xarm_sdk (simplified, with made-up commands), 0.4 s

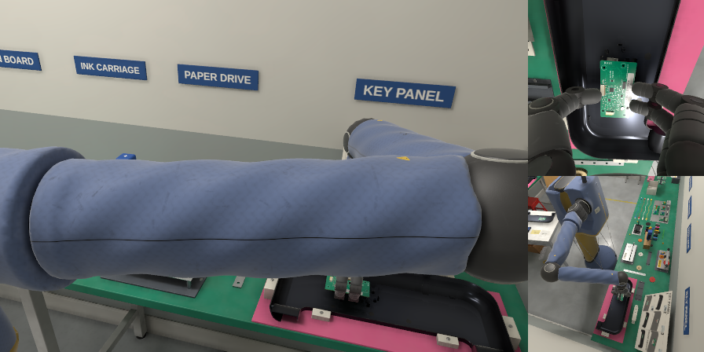R 607 -637 35, -1 0 -100, -99 -10 1, 43, tips 0 -33 159, 15 32 160, -15 33 160. Base. Camera -143 -681 680, 84 29 -45, 33 -94 2
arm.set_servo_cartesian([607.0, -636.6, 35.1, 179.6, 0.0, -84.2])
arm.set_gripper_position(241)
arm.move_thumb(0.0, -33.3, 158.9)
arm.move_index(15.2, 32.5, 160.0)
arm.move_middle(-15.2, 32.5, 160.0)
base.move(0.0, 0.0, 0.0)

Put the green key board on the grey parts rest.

arm.set_servo_cartesian([608.1, -646.9, 31.1, 179.9, -0.4, -84.6])
arm.set_gripper_position(158)
arm.move_thumb(0.0, -27.2, 156.8)
arm.move_index(15.2, 27.4, 158.3)
arm.move_middle(-15.2, 27.4, 158.3)
